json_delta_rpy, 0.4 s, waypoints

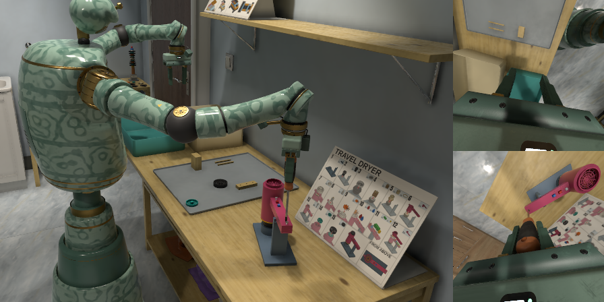R 455 -612 316, 0 0 -100, 62 79 0, 33. L 444 224 391, 0 -1 -100, -100 -1 0, 50. Base. Camera -168 -1437 792, 43 82 -38, 89 -45 3

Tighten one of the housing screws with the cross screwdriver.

{"right": {"position": {"x": 3.5, "y": 1.5, "z": -3.0}, "rotation": {"roll": -0.1, "pitch": 0.1, "yaw": -47.8}, "grip": 0.21}, "left": {"position": {"x": 0.7, "y": -0.4, "z": -0.1}}, "base": {"forward": -0.1, "left": 0.1, "turn_left": 0.0}}
